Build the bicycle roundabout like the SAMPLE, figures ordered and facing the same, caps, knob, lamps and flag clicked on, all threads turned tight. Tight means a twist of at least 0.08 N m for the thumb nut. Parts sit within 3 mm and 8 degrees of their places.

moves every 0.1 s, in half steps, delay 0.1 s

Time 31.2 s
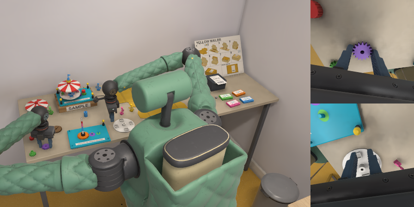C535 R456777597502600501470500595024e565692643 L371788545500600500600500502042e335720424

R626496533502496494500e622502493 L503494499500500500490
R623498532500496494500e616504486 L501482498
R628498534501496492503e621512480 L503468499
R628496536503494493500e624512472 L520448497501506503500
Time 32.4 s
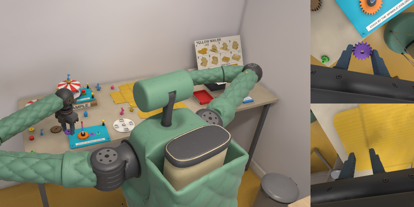C535 R537776624516598507459500591032e649700619 L407758546499600500585500448042e334710440

R612496560505494491500e582534431 L574440575500556500500
R609494563505496491500 L560464574500546500500
R610494565505496491503 L548490570501540498500
R607494568505494493500 L536528557501536498500e519516580
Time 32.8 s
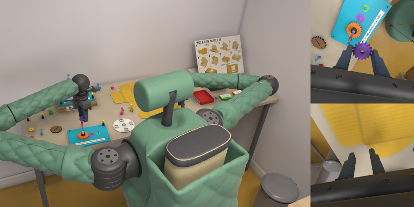C535 R561776638522597511455500589032e669708602 L422748562499600500559500419042e337705467

R603494571505494493500 L527558542503534499500e515528557
R603494573505494491500 L517586528502534501500
R600494574505496493500 L509598516502532501500
R601494577505496493500 L506592507500526500500
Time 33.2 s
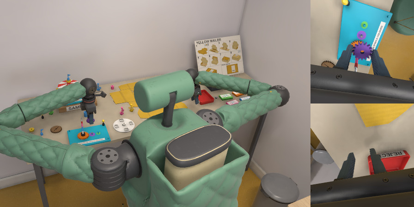C535 R585775653526596514451500587035e681715587 L428763571500600500536500407042e340711480

R601492579505496493500e514514473 L502570501500516500500
R601494579505496493500e512512481 L501548498500508500500
R599494578504496495500e508512486 L499528497
R593498572504496495500 L499512497
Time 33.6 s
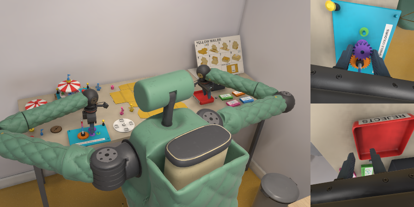C535 R607775670529594517449500586035e686719579 L429777572500600499525499403042e341719482

R582500565
R561514549503498497500
R538522534503498497500 L499498497
R520524516
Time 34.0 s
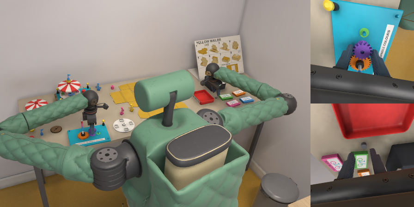C535 R623778683531593519447500585035e688720576 L428779572500600500526500403042e341721481

R505518504
hold
hold
hold
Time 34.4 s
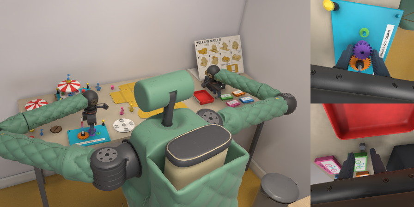C535 R625782684531593519447500585035e688720576 L428779572500600499526500403042e341721481

hold
hold
R497496497 L499498497
R495496496
L497498497
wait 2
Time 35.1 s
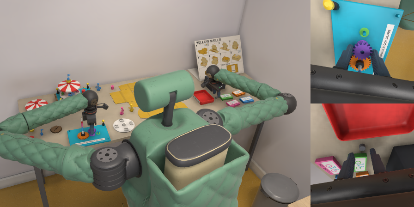C535 R624782684531593519447500585035e688720576 L428779571500600499526500403042e340721481

L501498498
L501502498
L499506497502502501500
L499508497
L499508497
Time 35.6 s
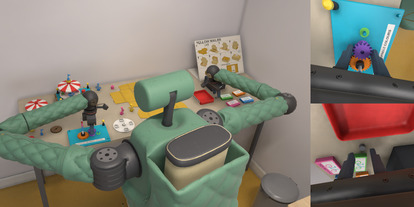C535 R624782684531593519447500585035e688720576 L428780571499600500525500403042e340721481

L499508497
L499508497
L499508497
L501508498
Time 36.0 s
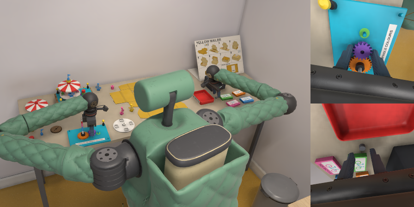C535 R624782684531593519447500585035e688720576 L428782571499600500525500403042e340722481

L501508498
L501510498
L499508497
L499504497
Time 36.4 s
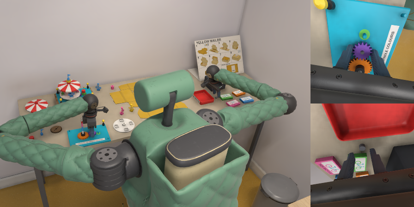C535 R624782684531593519447500585035e688720576 L428785571499600500525500403042e341724481

hold
hold
R500504500 L501498498501500498512
R500512500501498498500
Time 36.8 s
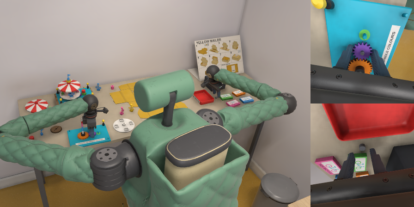C535 R624782684531593519447500585035e688720576 L428785571500600500525500403042e341724480

R498516499 L499498497500500500500
R498516499503500499500
R501512498
R501506498
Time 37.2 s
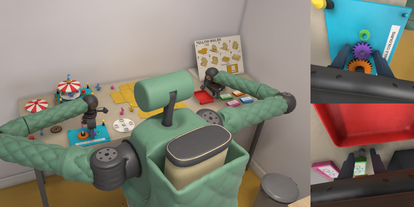C535 R624786685532592520447500585035e687719577 L428785571500600500525500403054e341724480

R499500497
hold
R499496497500500500465
hold
hold
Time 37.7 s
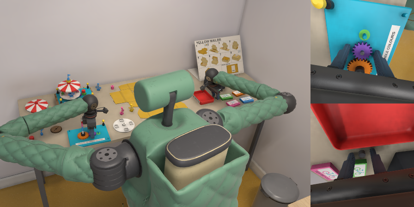C535 R624787685532592521447500585035e687719577 L428785571500600500525500403054e341724480

hold
hold
hold
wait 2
R500484496 L501486498
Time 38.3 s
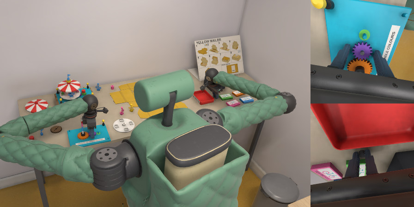C535 R624787685532592520447500585014e687719577 L428785571500600500525500403054e341724480

R498468495500502500500 L499468497
R483446487500506500500e493502512 L499440497e500470506
R465434478500510500500 L499416497e499454508
R438442461500514500500 L498398495e501446509
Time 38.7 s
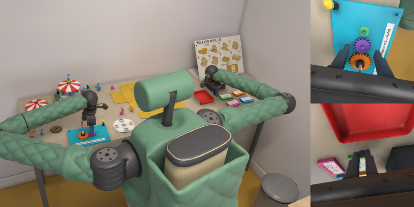C535 R622779683533592520449500586014e687720577 L428776571500600500525500403054e340721480

R413458448500518500500 L494390493
R399476440500522500500 L480406486
R392488435500524500500 L464426478
R389494432500526500500 L441452463
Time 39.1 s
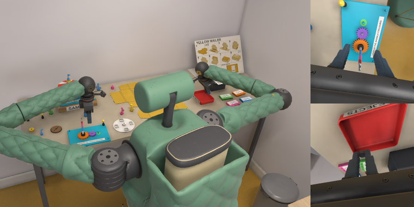C535 R603772672535592515462499593014e683718583 L425756570500600500525500403054e339710478

R390496430498526499500e447460572 L420474450500500500490e481492416
R391496431497528501500e439458575 L407502441e484504396
R391496433499530502500e433460575 L401520439500500500480e484516389
R393498433499532502500 L401534439e490526391
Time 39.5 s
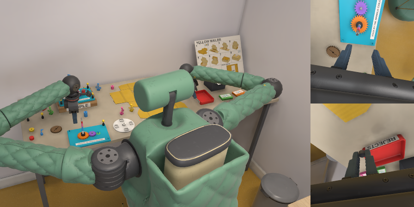C535 R579772658538592507481500598014e673710597 L407752559500600500525500403036e335707459

R389498432500534500500 L399540440500500500500e496524392
R389498432500534500500 L401542441e501516396
R390496435499534502500 L401542439
R390494435499534502500 L403538440
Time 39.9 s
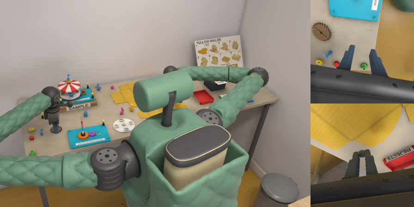C535 R555772644538592498507499600014e657703613 L385762546501600500525500403034e334712433

R391496433499536502500e402472566 L405540440500500500497
R387498431499536502500e392472564 L408542444
R387496431500536500500e392476559 L420542450
R389498432500536500500e389484554 L444542466
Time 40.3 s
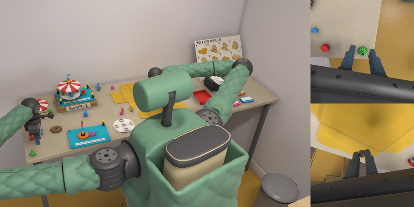C535 R531771629536592488533499595014e637697626 L365771534501600500525500403031e337714412

R388496434499536502500e390486548 L465540478
R390498435499536502500e390486542 L486532491
R390498435501536503500e388490536 L497520497
R389496437501536503500e390490531 L503506499
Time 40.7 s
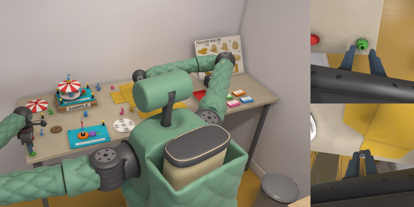C535 R506771615532592479557499582014e614693636 L358780530501600500525500403031e339716405

R389496437499534502500e389492526
R390498435499532502500e389496522
R389498437499532502500e387500517
R389496437501532503500e382502511
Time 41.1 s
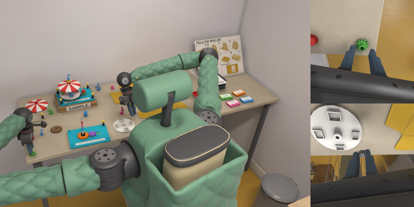C535 R484771602527592473574499568014e590690642 L358780530501600500525500403031e339716405

R387496436501530503500e382502506
R387496436499528502500e380504501
R389498438499526502500e384504496 L503498499
R389496438501524503500e384502490
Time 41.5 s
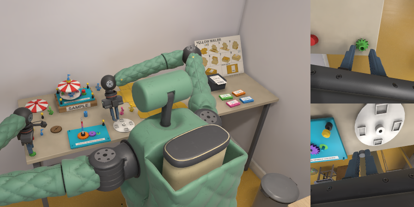C535 R457770587520592467588498548014e566689643 L358780530501600500525500403031e339716405

R394496441501522503500e390504486
R405500447499518504500e399506483
R419510454499514502500e410512483
R446524469501510503500e432522487
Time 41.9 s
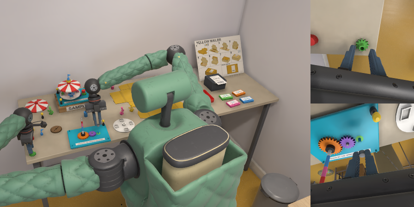C535 R434771574514593465594499534014e543688640 L358781530501600500525500403031e339717405

R470534482501508503500
R489530494
R498522499
R502510501
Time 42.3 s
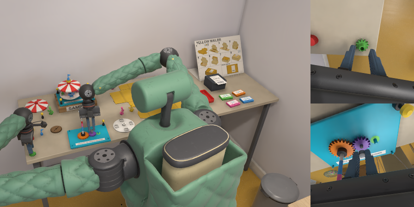C535 R428778571512593465596499529014e534692638 L358780530501600500525500403031e339716405

hold
R503498499
hold
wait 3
R506498502 L504496501
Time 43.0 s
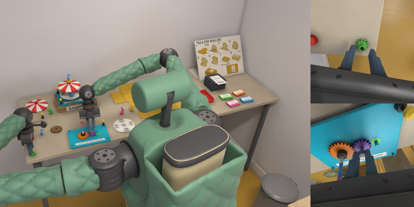C535 R428779571512593465596499529014e533693638 L358780530501600500525500403031e339716405

L506494502
R506498500
hold
hold
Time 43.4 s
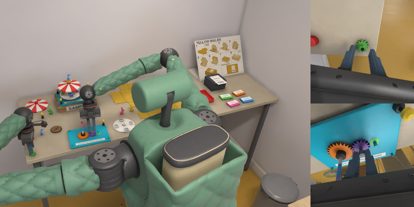C535 R429779571512593465596499530014e534693639 L358780530501600500525500403031e339716406

hold
R500498500
R497498501
R499500502
R502504501
R503508499
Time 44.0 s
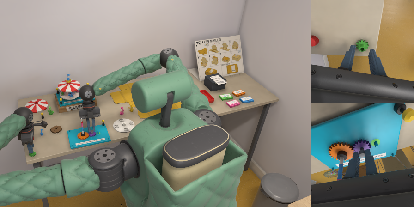C535 R428779571512593465596499529014e533693639 L358780530501600500525500403031e339716406

R503510499
R503510499
R503508499
R503512499 L502498501
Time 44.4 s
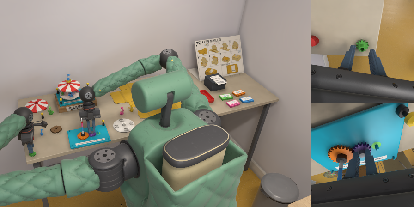C535 R428781571512593465596499529014e533694639 L358780530501600500525500403031e339716406

R503516499 L502498501
R503522499
R503524499
R503498499
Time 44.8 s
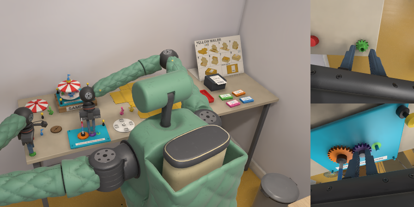C535 R428782571512593464596499530014e533695639 L358780530501600500525500403031e339716406

hold
hold
hold
R503498499
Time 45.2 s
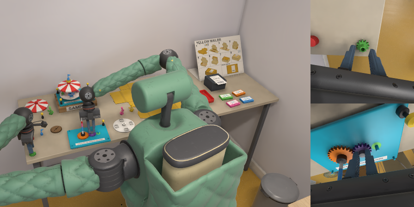C535 R428782571512593465596499530014e533695639 L358781531501600500525500403031e339717406

hold
R503498499500500500512 L503502499
L503510499
L503516499
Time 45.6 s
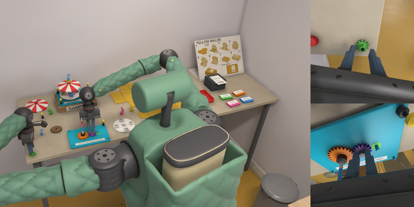C535 R428782571511593465596499529014e533695639 L358781530501600500525500403031e339717406

L503518499
R502490501 L503516499499500502500
R503478503 L503510499
R513464516504496501500 L503504499500500500469
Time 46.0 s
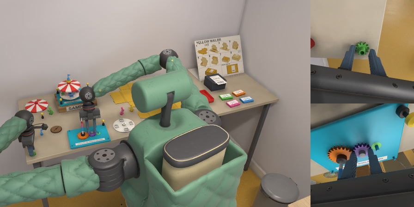C535 R428781571512593465596499529026e533694639 L358785530500600500525500403031e339718406

R533452532507490503500
R552446550511484504504
R564452563515478506500
R571458572516474508512
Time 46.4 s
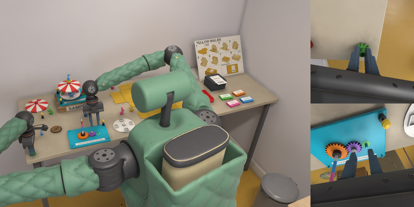C535 R434772578512595470593500536026e541688640 L358786530500600500525500403012e339718406

R571464572518474509500e577472506
R569462571517474511500e580472503 L502490501
R571460572519472512500e589478502 L501478498
R571462572517472511500e592490501 L511460500500498500500
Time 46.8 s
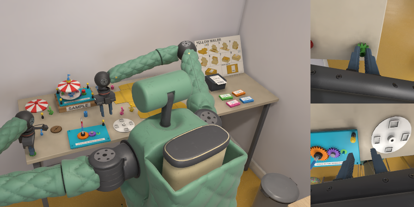C535 R449764594509598485585500553038e560681641 L358785530500600500525500403012e339718406

R569462571515474512500e593494497 L527440502500494500500
R560466561512480509503e581500496 L554438505499492502500
R550472549508486507500e562500494 L583450508499488502500
R536480535505492504500 L605466510500486500500
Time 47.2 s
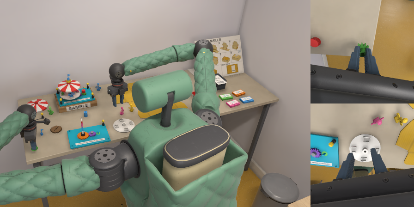C535 R463756609502600497573500568038e583678640 L364775531500600500528500404012e339715407

R524486522 L620480511501484498500
R514492509502498501500 L621490518501482498500e485504578
L622494527498480499500e483502601
R504498501 L619494541498478499500e487506624
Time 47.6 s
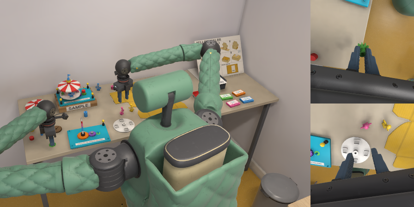C535 R468754614500600500570500571041e591678639 L388770534500600501540501408012e336715419

L614494554500478500500e492508638
L604492570500480500500e498506647
L595492581501480498500e510510654
L586490588501480498500e517506648
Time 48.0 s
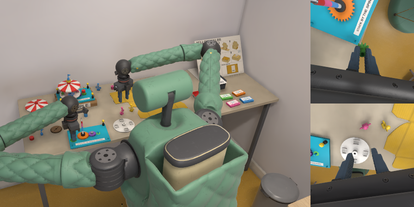C535 R469754615500600500570500572041e591678639 L412769545499600500554500416012e334716447

L578492592502482501500
L570498586502486501500
L560500578500488500500
L544514558501492498500
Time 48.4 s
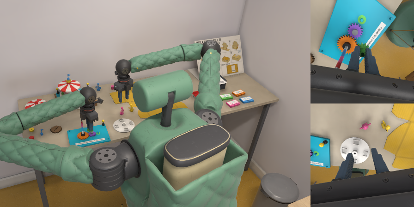C535 R469754615500600500570500572041e591678639 L429768565500600500565500424012e339717478

L530530535503496499500
L512534513502498501500e507516520
L503526503e502510507
L500514500e500516500
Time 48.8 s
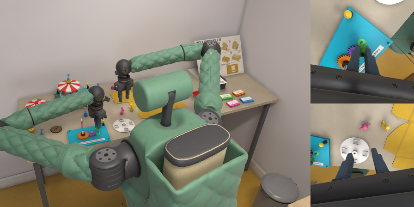C535 R469754615500600500570500572041e591678639 L437774574500600500568500427012e344720490

Le500512500
L499500497
hold
hold
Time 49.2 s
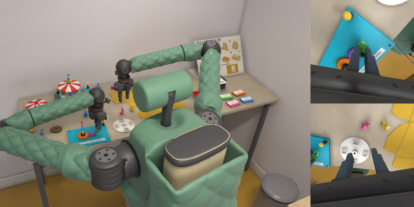C535 R469754615500600500570500571041e591678639 L437776575500600500568500427012e344721490

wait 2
L501498498
R500498496 L499498497
R498498495
L500498496
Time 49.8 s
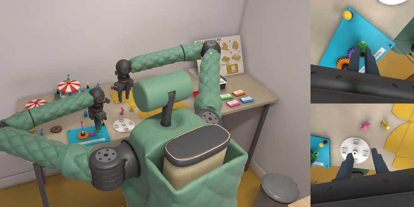C535 R469754615500600500570500571041e591678639 L436776575500600500568500427012e344721490

R499496497
hold
hold
L501500498500498500500
L500504500
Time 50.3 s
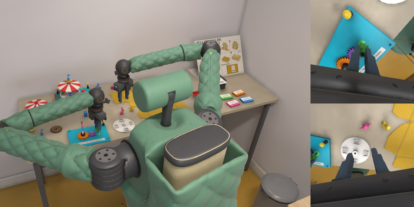C535 R468754614500600500570500571041e590678639 L436776574500600500568500427012e344721490

L498506499
L499508497
L501508498
L501508498
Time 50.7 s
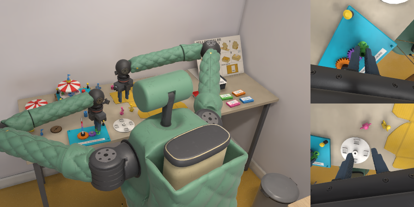C535 R468754614500600500570500571041e590678639 L436778574500600500569500427012e344722490

L501508498
L501508498
L501508498
L501510498
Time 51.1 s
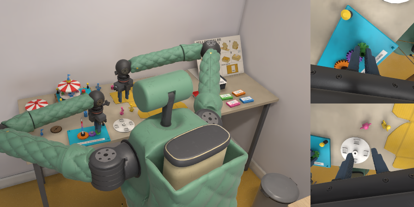C535 R468754614500600500570500571041e590678639 L436781574500600500569500427012e344723490

L501510498
L501506498
L501502498
hold
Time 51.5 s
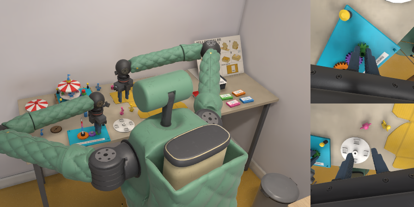C535 R468754614500600500570500571041e590678639 L436783574500600500569500427012e344725490

hold
R502508490501494503500 L501498498500500500512
R502522484504486506500
R503536475510472512500
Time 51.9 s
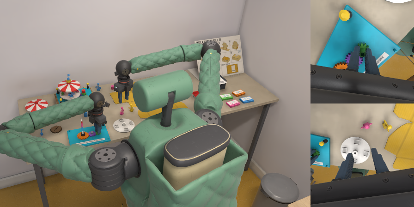C535 R469755613499600500567500574041e591678639 L436783574500600500569500427023e344725490

R503544469514460518500 L501496498
R505550465514452525500e526540504 L499486497
R503548465513448527500e537542503 L496472500
R501546464511448528500e540552502 L476462512
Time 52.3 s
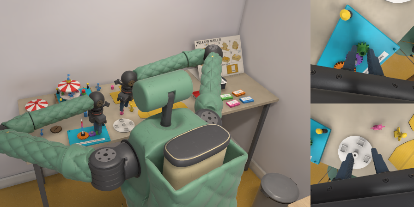C535 R469766607483598507542500591041e595684640 L436781574500600500569500427024e344724489

R502546462506448528500e543558499 L450460524
R503542465503458525500e539552498 L429468535
R501538468503468520500 L415478543
R501528475501478513500 L408484544
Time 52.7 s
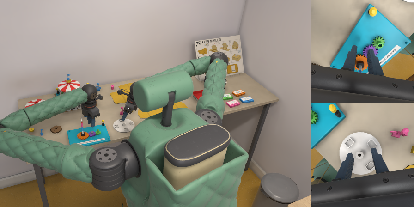C535 R470776600462593503508500600041e605695639 L424774581500600500569500427024e342720486

R502518484500486506500 L408484544500500500504
R502506490 L409482547e499492497
R500500494 L409484547502500501506e500492500
L410484545e499494502
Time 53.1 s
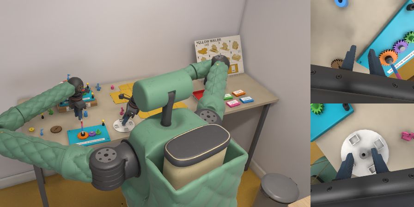C535 R470780597458591499499500600041e608699639 L404771592500600499569499427030e341718483

Re495504502 L408484546e503496510
L409484547e504498512
L409480547e506496517
L410488545e509500527
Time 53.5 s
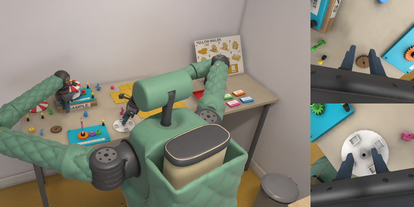C535 R470779597458591499499500600041e608699639 L384768602500600500569500427030e341715483

L409486547e510500530
L415488545e511498532
L420492540
L441508531
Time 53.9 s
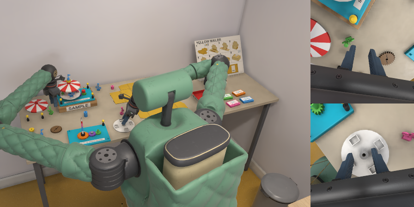C535 R470780597458591499499500600041e608699639 L364766612500600500569499427030e342714487

L461522519
L480524507
L495518502
L501508498
